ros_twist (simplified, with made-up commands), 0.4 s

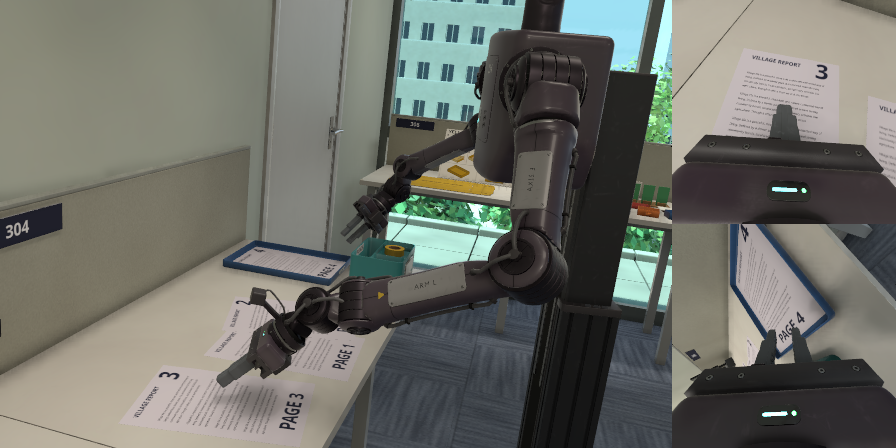R 407 -560 92, 63 39 -67, -57 -36 -74, 22. L 550 287 44, 74 8 -67, 12 -99 0, 0. Base. Camera 304 1292 602, 7 -97 -25, -99 -10 9

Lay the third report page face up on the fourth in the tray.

right_twist: {linear: {x: 0.000, y: -0.001, z: 0.004}, angular: {x: 0.00, y: 0.00, z: 0.00}}
right_gripper: {position: 0.022}
left_twist: {linear: {x: 0.002, y: 0.000, z: -0.003}, angular: {x: 0.00, y: 0.00, z: 0.00}}
left_gripper: {position: 0.001}
cmd_vel: {linear: {x: 0.000, y: 0.000}, angular: {z: 0.000}}
